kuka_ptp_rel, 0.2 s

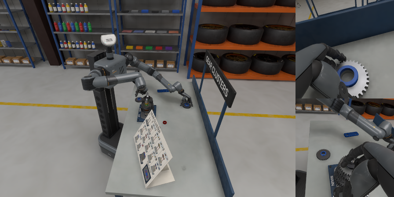R joints 91 79 -79 115 142 -70 -26, 427 -113 1108, -43 -4 -90, 12 99 -10, 29, tips 17 15 123, 26 77 125, 6 44 75, -13 40 67. L joints 41 41 -46 68 34 -45 79, 752 268 860, 19 -38 -91, -85 -53 5, 68, tips 17 11 122, 29 -104 124, 6 -44 75, -13 -40 67. Torso joints 688. Base. Camera 1071 -1065 1881, -41 70 -58, 86 50 0

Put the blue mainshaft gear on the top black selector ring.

R: PTP_REL {A1 0.00, A2 0.10, A3 0.02, A4 0.10, A5 0.02, A6 0.01, A7 -0.01}
R: GRIP(29.1)
L: PTP_REL {A1 -0.01, A2 0.31, A3 0.20, A4 0.69, A5 0.05, A6 -0.51, A7 0.07}
L: GRIP(56.9)
L: SET_thumb({thumb_x -0.1, thumb_y -9.2, thumb_z 0.6})
L: SET_index({index_x 0.5, index_y 4.7, index_z 0.3})
